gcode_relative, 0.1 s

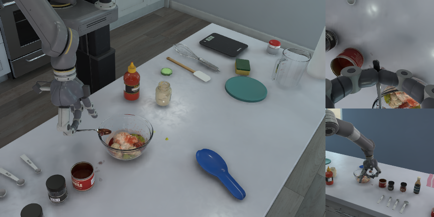R 448 520 123, 10 17 -98, -87 -47 -17, 0, tips 0 -13 158, 30 100 174, 0 6 160, -30 105 172. Camera 908 1151 831, -64 -44 -63, -60 79 7

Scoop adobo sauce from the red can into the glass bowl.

G91 G1 X-14.7 Y-0.8 Z8.0 A-4.1 B-5.0 C1.5 S0.1
